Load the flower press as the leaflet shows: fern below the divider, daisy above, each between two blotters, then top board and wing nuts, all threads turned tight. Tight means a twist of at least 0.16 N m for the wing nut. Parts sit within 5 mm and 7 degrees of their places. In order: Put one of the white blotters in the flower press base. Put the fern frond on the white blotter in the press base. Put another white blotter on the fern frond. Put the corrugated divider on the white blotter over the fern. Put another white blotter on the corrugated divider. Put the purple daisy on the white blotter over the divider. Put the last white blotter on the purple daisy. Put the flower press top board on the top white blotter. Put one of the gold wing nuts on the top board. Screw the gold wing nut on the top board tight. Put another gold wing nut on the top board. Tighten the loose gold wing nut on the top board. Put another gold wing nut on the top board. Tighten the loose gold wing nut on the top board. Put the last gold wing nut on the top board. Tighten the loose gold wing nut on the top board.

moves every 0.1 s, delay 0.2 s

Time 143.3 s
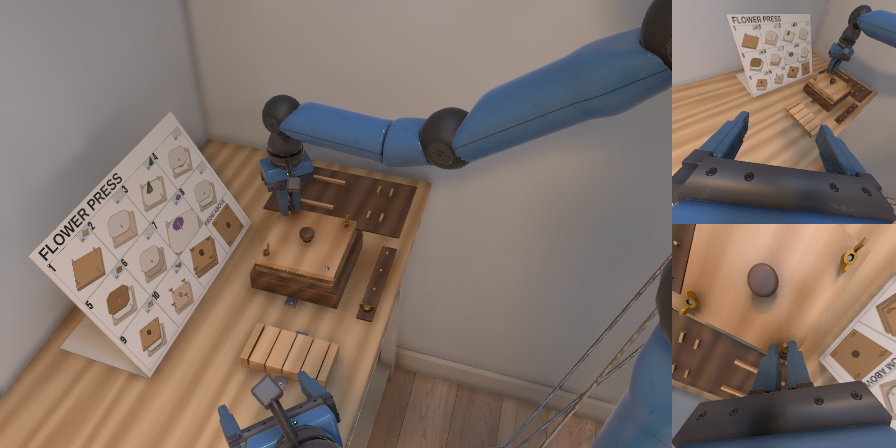C544 R477721490500600500408500460014e547648453 L479675355462550578590500545094e574678319

R501500500500531500500
R501500500500535500500
R500500500500537500500
R500500500500539500500
R501499500500539500500
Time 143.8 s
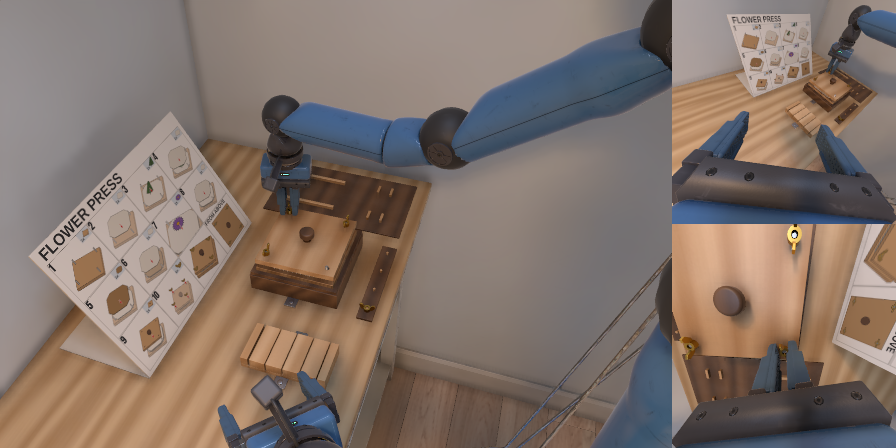C544 R477721490500600500401500513014e547648453 L479675355462550578590500545094e574678319

R501499501500537500500
R501499501500533500500
R501499501500526500500
R501499501500518500500
R502499501500509500500
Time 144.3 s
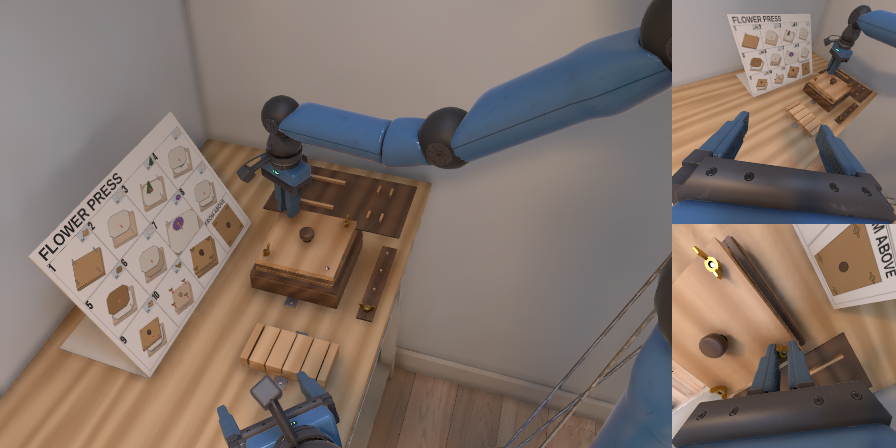C544 R477721490500600500430500572016e546648453 L478675355462550578590500545094e574678319

hold
hold
R501499500500500500500
hold
hold
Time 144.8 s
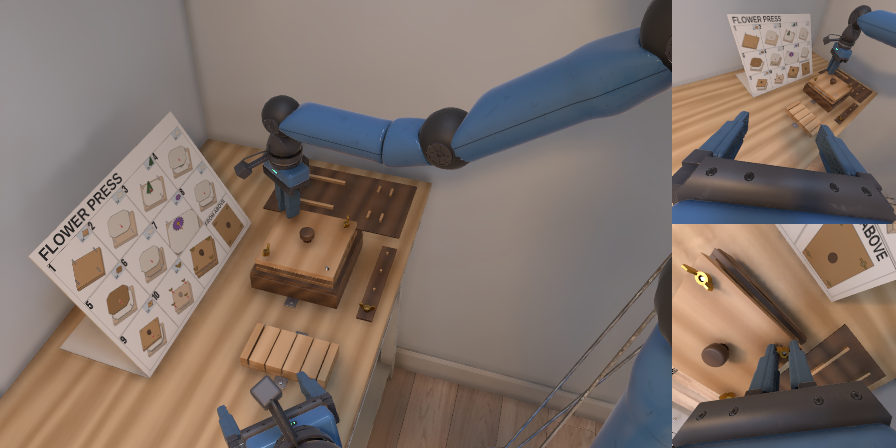C544 R477721490500600500438500578018e547648453 L478675355462550578590500545094e574678319

hold
R501499501500501500528
hold
hold
hold
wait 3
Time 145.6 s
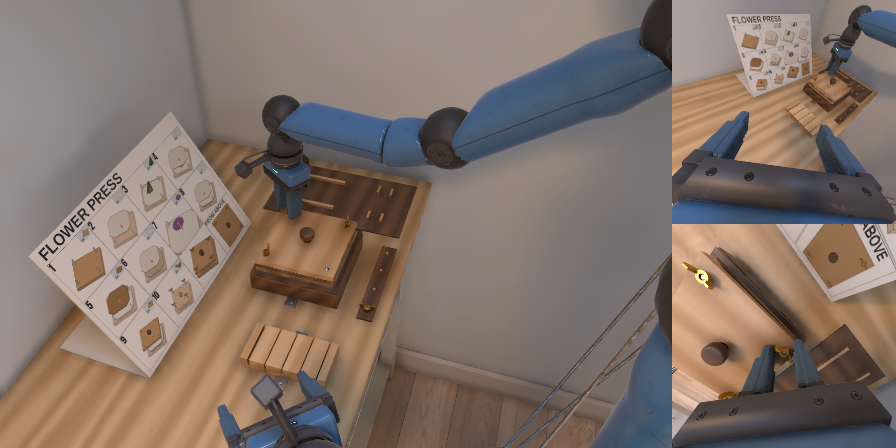C544 R477721490500600500438500578037e547648453 L479675355462550578590500545094e574678319

R500493500501502500500
R501484500
R509483490500497500500
R519486478501492501500
R527493467502489502500
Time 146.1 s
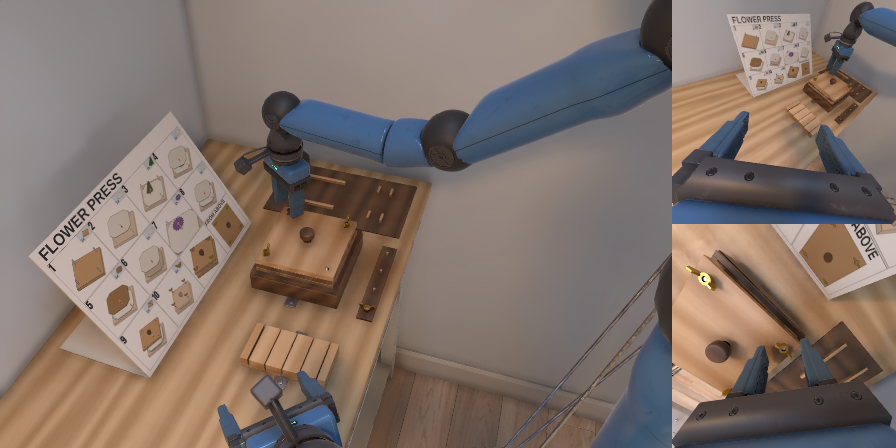C544 R477719490499600500439499579046e548650452 L478675355462550578590500545094e574678319

R530497462502487503500
R531499461502486503500
R531500461502486502500
R531501461501487502500
R531501461501487502500
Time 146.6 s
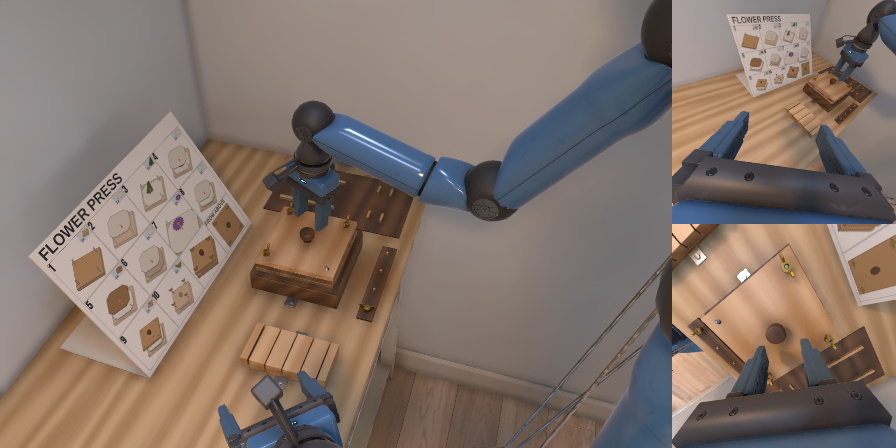C544 R489713475495600503426494567046e566667439 L479675355462550578590500545094e574678319

R531500461502486502500
R531500461502486502500
R530505462501487501500
R528512464500488500500
R520525475499491496500
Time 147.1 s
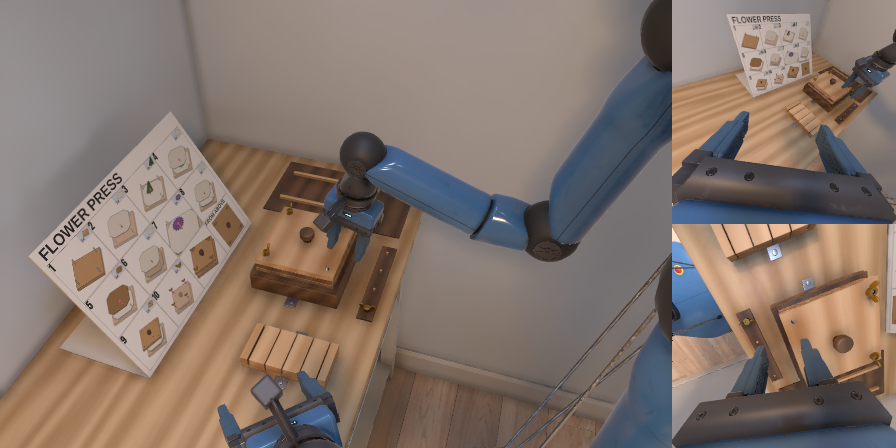C544 R507713452489599505411487544046e588676427 L479675355462550578590500545094e574678319

R510538488497495491500
R503536496497498491500
R500525499497500494500
R499512500
R500503500500500499500
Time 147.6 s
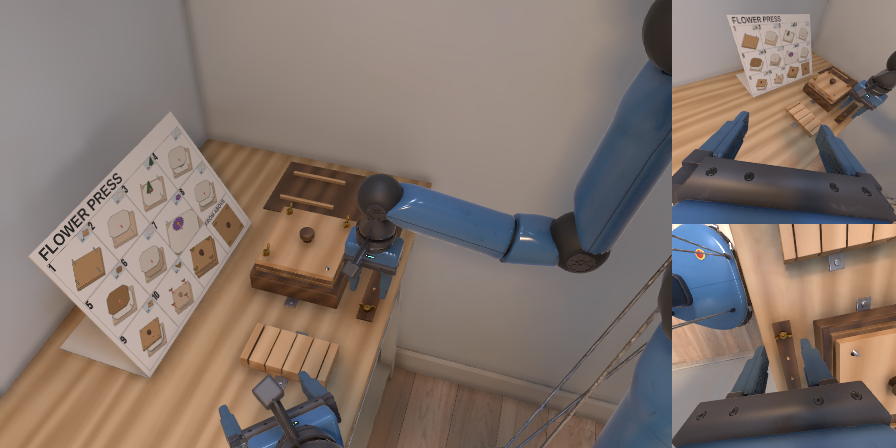C544 R516728441497600502405497531046e596677423 L479675355462550578590500545094e574678319

hold
hold
R500508500
R500517500
R500520499
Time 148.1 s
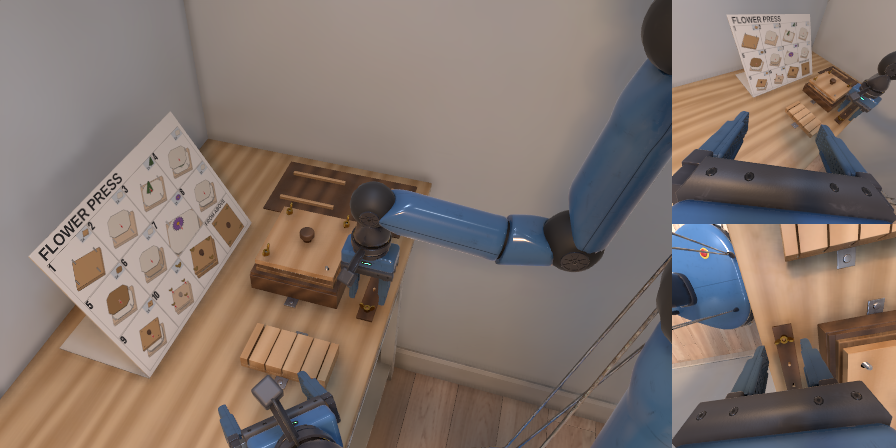C544 R516731440500600500405500532046e594677424 L479675355462550578590500545094e574678319

R500518499
R500510499
hold
hold
R500500500499500500480
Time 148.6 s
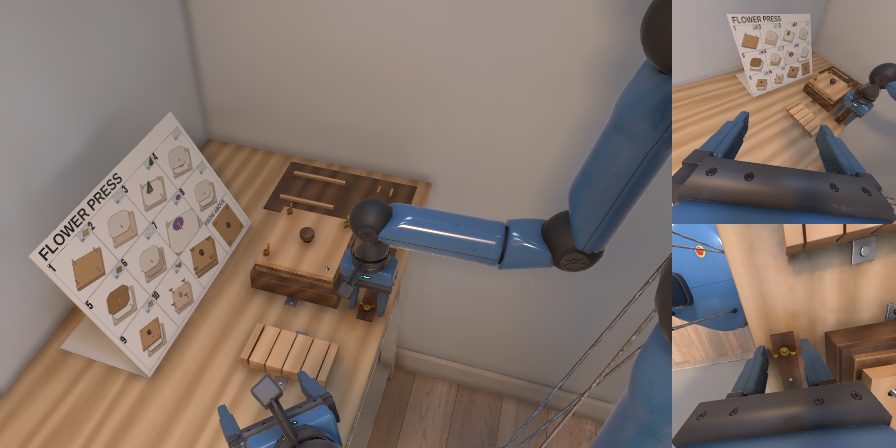C544 R516739440500600500405500532046e594677424 L479675355462550578590500545094e574678319

hold
hold
hold
hold
hold
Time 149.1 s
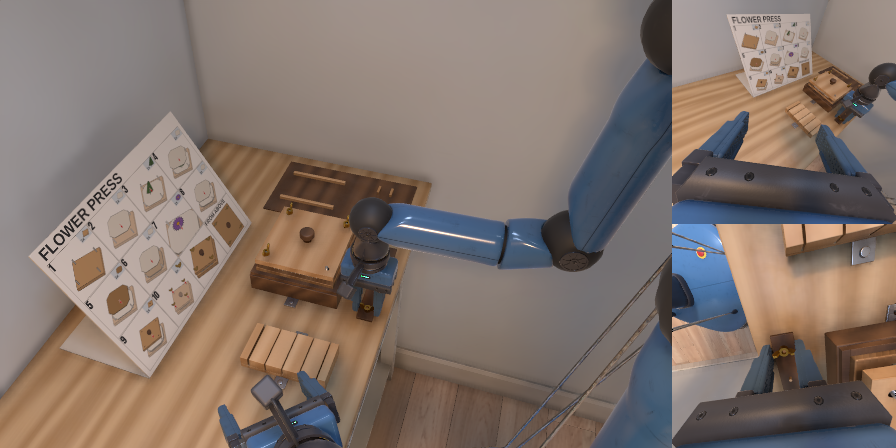C544 R516739440500600500405500532032e594677424 L479675355462550578590500545094e574678319

R500499500501500500495
hold
R500500500
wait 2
R500491500500499501500
R500481500500496501500
